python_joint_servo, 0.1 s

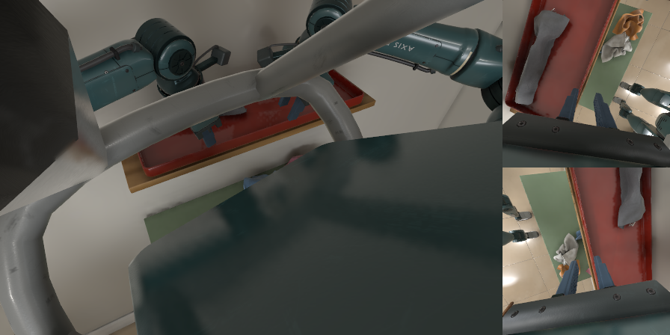R joints 123 56 -102 105 -77 86 -42, 475 -246 456, 27 8 -96, 96 1 27, 30. L joints 116 10 -95 83 107 -78 -8, 480 -59 454, 22 -21 -95, -97 -17 -19, 30. Torso joints 501. Base. Camera 53 44 836, 60 -29 -75, -44 -90 -1
right.servo_j([2.147, 0.971, -1.782, 1.832, -1.343, 1.504, -0.739])
right.gripper.move(0.030)
left.servo_j([2.024, 0.178, -1.657, 1.455, 1.862, -1.356, -0.142])
left.gripper.move(0.030)
torso.move(0.501)
base.move(0.000, 0.000, 0.000)

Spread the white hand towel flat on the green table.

right.servo_j([2.169, 1.090, -1.786, 1.962, -1.368, 1.557, -0.724])
left.servo_j([2.023, 0.147, -1.649, 1.515, 1.874, -1.339, 0.042])
